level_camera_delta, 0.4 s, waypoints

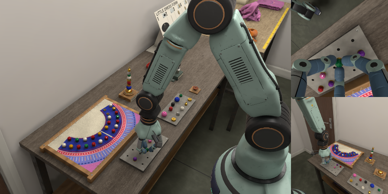R 43 789 675, 1 100 0, -99 1 12, 12, tips 0 -15 145, 11 6 144, -12 7 144. Base. Camera 1646, 3 62 78, 100 -5 0

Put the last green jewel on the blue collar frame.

R443478571500505500488t500503498i496498498m504498498 B500500500
